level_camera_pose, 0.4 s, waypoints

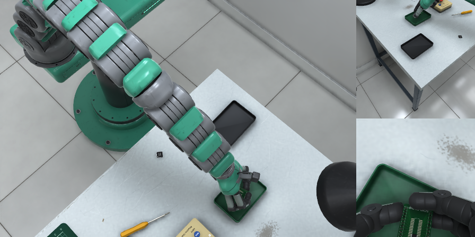R 172 1084 243, 47 84 -26, -27 -15 -95, 12, tips 0 -19 130, 12 2 129, -12 18 131. L 136 820 766, 4 64 -77, -100 0 -6, 126, tips 0 75 145, 12 -74 147, -12 -74 147. Camera 1963, -1 92 40, 100 1 0
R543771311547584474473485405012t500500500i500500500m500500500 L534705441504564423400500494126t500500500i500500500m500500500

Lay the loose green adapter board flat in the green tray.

R543775311548584473472486405000t500504498i500499500m500493497
